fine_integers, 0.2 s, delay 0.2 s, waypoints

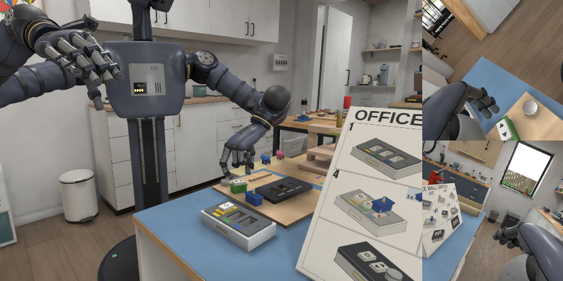R 638 -118 301, 28 43 -86, 86 28 42, 96, tips 15 -12 123, 21 106 124, 4 106 125, -13 107 122, -28 104 102. L 483 193 69, 0 0 -100, -5 100 0, 41, tips 15 -19 125, 24 -74 125, 7 -74 126, -10 -40 66, -21 -39 60. Base. Camera 1099 -92 315, -92 31 -23, 32 95 -2
63798,-11810,30141,-16841,-25163,-8311,9600,1495,-1205,12306,2110,10566,12424,397,10634,12532,-1253,10669,12162,-2814,10436,10223,48295,19329,6869,-743,31407,48,4078,1526,-1858,12479,2394,-7439,12538,667,-7431,12561,-1024,-4046,6602,-2133,-3879,5994,0,0,0

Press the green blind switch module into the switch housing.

63793,-11805,30148,-16841,-25167,-8313,9600,1492,-1200,12307,2112,10562,12425,393,10631,12533,-1256,10666,12164,-2816,10434,10224,48281,19258,5930,-776,31404,11,4085,1524,-1801,12475,2392,-7425,12538,661,-7424,12570,-1028,-4065,6527,-2160,-3938,5944,0,0,0
